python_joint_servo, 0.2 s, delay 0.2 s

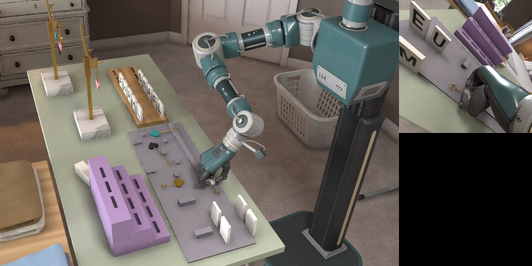R joints 75 25 -104 109 32 -81 94, 500 12 805, 0 -9 -100, 100 0 0, 7, tips 17 31 106, 18 63 108, 6 43 74, -10 40 66, -21 39 59. Torso joints 676. Base. Camera 1089 936 1786, -40 -70 -59, -88 47 5
arm.servo_j([1.305, 0.439, -1.822, 1.897, 0.556, -1.417, 1.642])
arm.gripper.move(0.007)
arm.move_thumb(0.017, 0.031, 0.106)
arm.move_index(0.018, 0.063, 0.108)
arm.move_middle(0.006, 0.043, 0.074)
arm.move_ring(-0.010, 0.040, 0.066)
arm.move_little(-0.021, 0.039, 0.059)
torso.move(0.676)
base.move(0.000, 0.000, 0.000)

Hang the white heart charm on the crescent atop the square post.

arm.servo_j([1.265, 0.431, -1.844, 1.862, 0.506, -1.390, 1.643])
arm.move_thumb(0.018, 0.032, 0.105)
arm.move_index(0.017, 0.063, 0.108)
arm.move_middle(0.006, 0.043, 0.075)
arm.move_ring(-0.011, 0.040, 0.066)
